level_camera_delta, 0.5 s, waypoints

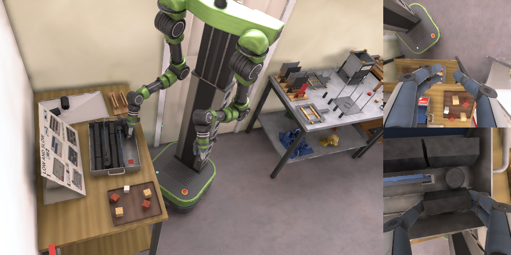R -164 1449 1162, -23 97 7, -22 -12 97, 74, tips 0 -45 145, 12 46 147, -12 46 146. L 238 1283 905, 0 100 0, 26 0 -96, 21, tips 0 20 146, 12 -18 146, -12 -19 147. Base. Camera 1484, 12 76 64, 99 -16 0

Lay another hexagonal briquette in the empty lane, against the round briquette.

R500501501500500500509t500495500i500505500m500505500 L500500500500500500499i500500500m500500500 B500500500
